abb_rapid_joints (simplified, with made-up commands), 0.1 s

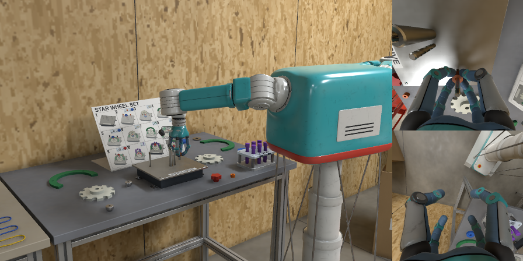R joints 69 76 -67 134 90 -85 1, 331 -272 1043, 0 0 -100, 30 95 0, 66, tips 0 -40 123, 39 0 123, 0 39 123, -39 0 123. L joints 61 60 -68 81 -97 78 87, 509 367 931, -1 0 -100, 58 81 -1, 13, tips 0 13 122, 13 0 122, 0 -14 122, -13 0 122. Torso joints 535. Base. Camera -1097 1068 1494, 87 -42 -25, -44 -90 0
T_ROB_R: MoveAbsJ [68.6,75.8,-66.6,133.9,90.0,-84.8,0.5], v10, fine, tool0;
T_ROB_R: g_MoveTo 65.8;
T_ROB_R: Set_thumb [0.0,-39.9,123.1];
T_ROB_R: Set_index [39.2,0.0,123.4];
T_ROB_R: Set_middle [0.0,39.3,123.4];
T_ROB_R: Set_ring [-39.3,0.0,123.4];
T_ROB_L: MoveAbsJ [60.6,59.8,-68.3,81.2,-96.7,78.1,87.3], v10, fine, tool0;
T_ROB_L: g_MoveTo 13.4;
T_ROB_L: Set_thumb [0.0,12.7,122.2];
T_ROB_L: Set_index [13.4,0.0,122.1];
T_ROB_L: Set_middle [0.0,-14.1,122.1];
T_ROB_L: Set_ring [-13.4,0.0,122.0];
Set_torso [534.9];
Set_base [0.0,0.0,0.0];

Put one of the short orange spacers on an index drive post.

T_ROB_R: g_MoveTo 66.0;
T_ROB_R: Set_thumb [0.0,-40.6,123.3];
T_ROB_R: Set_index [39.6,0.0,123.4];
T_ROB_R: Set_middle [0.0,39.6,123.4];
T_ROB_R: Set_ring [-39.6,0.0,123.4];
T_ROB_L: MoveAbsJ [59.3,58.8,-68.9,80.2,-97.7,76.4,87.0], v150, fine, tool0;
T_ROB_L: g_MoveTo 0.5;
T_ROB_L: Set_thumb [0.0,3.7,117.2];
T_ROB_L: Set_index [0.4,0.0,115.1];
T_ROB_L: Set_middle [0.0,-1.1,115.1];
T_ROB_L: Set_ring [-0.4,0.0,115.0];
